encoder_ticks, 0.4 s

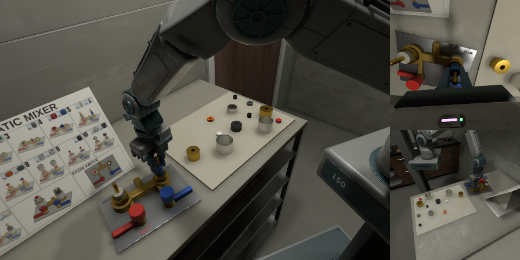R joints 17 58 -29 87 36 45 -4, 535 -338 84, 1 0 -100, -83 -56 -1, 22. Torso joints 606. Base. Camera 542 142 571, -21 -76 -62, -94 32 -8
2239,2703,1718,3035,2456,2557,2000,22,606,0,0,2048

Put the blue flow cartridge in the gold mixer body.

2242,2727,1724,3028,2470,2541,1992,0,606,0,0,2048
